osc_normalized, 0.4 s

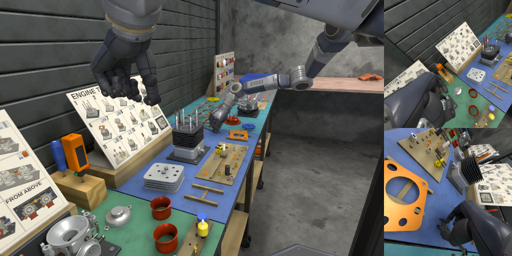R 567 -297 10, 34 -10 -94, 27 96 0, 7, tips 15 31 124, 15 63 126, 7 44 74, -10 40 66, -21 39 60. L 461 438 356, -6 -17 -98, -94 34 0, 8, tips 17 -31 106, 18 -63 107, 7 -44 74, -10 -40 66, -22 -39 59. Base. Camera 231 735 457, 39 -84 -37, -91 -41 -4

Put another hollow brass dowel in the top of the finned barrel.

[0.154, -0.059, 0.002, -0.001, 0.002, -0.013, 0.84, 0.000, 0.000, 0.000, 0.000, 0.000, 0.000, 0.000, 0.000, 0.000, 0.000, 0.000, 0.000, 0.000, 0.000, 0.000, 0.000, 0.000, 0.000, 0.000, 0.000, 0.000, 0.85, 0.000, 0.000, 0.000, 0.000, 0.000, 0.000, 0.000, 0.000, 0.000, 0.000, 0.000, 0.000, 0.000, 0.000, 0.000, 0.000, 0.000, 0.000]
